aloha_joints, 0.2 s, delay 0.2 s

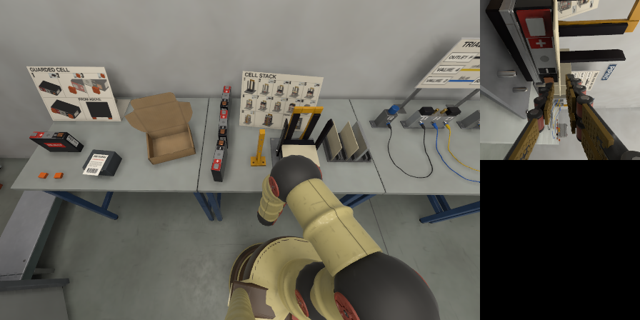R joints -29 3 93 86 61 -91 92, 492 -18 94, 85 -53 -1, 1 0 100, 19. Torso joints 272. Base. Camera 41 205 897, 50 9 -86, 17 -98 0
[-0.512, 0.055, 1.617, 1.506, 1.065, -1.582, 1.601, 0.14, 0.272, 0.000, 0.000, 0.000]

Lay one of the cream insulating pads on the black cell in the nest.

[-0.529, 0.019, 1.597, 1.542, 1.085, -1.575, 1.584, 0.14, 0.272, 0.000, 0.000, 0.000]
